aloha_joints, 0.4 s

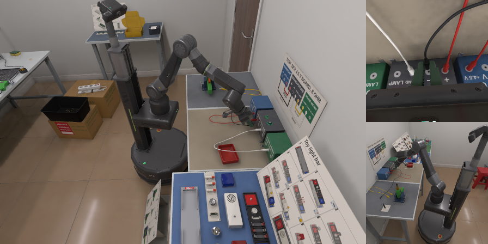R joints 19 42 69 28 42 -49, 695 -209 851, 56 13 -82, -23 97 0, 10. Torso joints 304. Base. Camera 563 -1129 1699, -21 70 -68, 97 23 -6
[0.336, 0.732, 1.200, 0.482, 0.735, -0.854, 0.09, 0.304, 0.000, 0.000, 0.000]

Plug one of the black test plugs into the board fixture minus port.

[0.333, 0.735, 1.198, 0.484, 0.729, -0.854, 0.00, 0.304, 0.000, 0.000, 0.000]
